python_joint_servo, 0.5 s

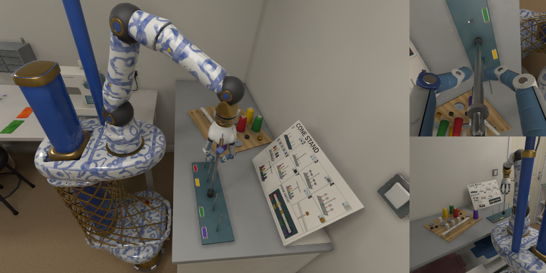R joints 27 12 -3 102 1 65 -166, 425 -203 1104, 1 0 -100, -71 70 0, 22, tips 0 -19 146, 16 10 147, -16 9 147. Torso joints 577. Base. Camera 286 -667 1603, 13 74 -66, 99 -10 9
arm.servo_j([0.465, 0.216, -0.055, 1.788, 0.022, 1.132, -2.895])
arm.gripper.move(0.022)
arm.move_thumb(0.000, -0.019, 0.146)
arm.move_index(0.016, 0.010, 0.147)
arm.move_middle(-0.016, 0.009, 0.147)
torso.move(0.577)
base.move(0.000, 0.000, 0.000)

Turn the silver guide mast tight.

arm.servo_j([0.465, 0.216, -0.056, 1.788, 0.022, 1.132, -2.892])
arm.gripper.move(0.000)
arm.move_thumb(0.000, -0.007, 0.143)
arm.move_index(0.001, 0.001, 0.141)
arm.move_middle(-0.002, 0.001, 0.141)
